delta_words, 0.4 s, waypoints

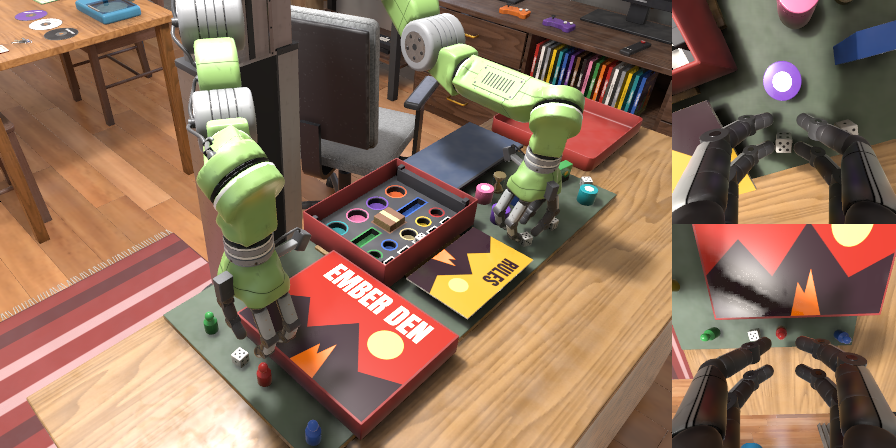R -104 618 523, 0 100 0, 70 0 -72, 26, tips 18 -21 146, 18 21 147, -18 21 147, -18 -21 147. L 355 707 859, -2 100 5, 92 0 40, 25, tips 18 21 146, 18 -20 145, -18 -19 145, -18 20 145. Base. Camera 1546, 0 63 78, 100 0 0

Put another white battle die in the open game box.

R right 0 tipaway 0 open 1t500500500i500500500m500500500r500500500 L down 4 tipaway 0 open 4t500501501i500497501m500495501r500503501 B500500500
